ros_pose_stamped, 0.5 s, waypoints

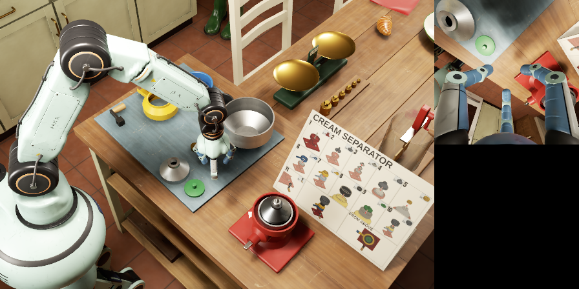R 374 -267 182, 1 -3 -100, 19 -98 3, 55, tips 0 -35 147, 31 18 146, -31 18 146. Base. Camera -224 -810 1303, 46 41 -78, 66 -75 0
pose: {position: {x: 0.3735, y: -0.2673, z: 0.1819}, orientation: {x: 0.995, y: 0.094, z: 0.005, w: 0.017}}
gripper: {position: 0.0552}
thumb: {thumb_x: 0.0000, thumb_y: -0.0352, thumb_z: 0.1466}
index: {index_x: 0.0309, index_y: 0.0181, index_z: 0.1461}
middle: {middle_x: -0.0311, middle_y: 0.0177, middle_z: 0.1463}
base: {forward: 0.0000, left: 0.0000, turn_left: 0.000}

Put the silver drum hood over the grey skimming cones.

pose: {position: {x: 0.3590, y: -0.0983, z: 0.1032}, orientation: {x: 0.995, y: 0.095, z: 0.005, w: 0.003}}
gripper: {position: 0.0551}
thumb: {thumb_x: 0.0000, thumb_y: -0.0353, thumb_z: 0.1466}
index: {index_x: 0.0310, index_y: 0.0182, index_z: 0.1461}
middle: {middle_x: -0.0312, middle_y: 0.0178, middle_z: 0.1462}
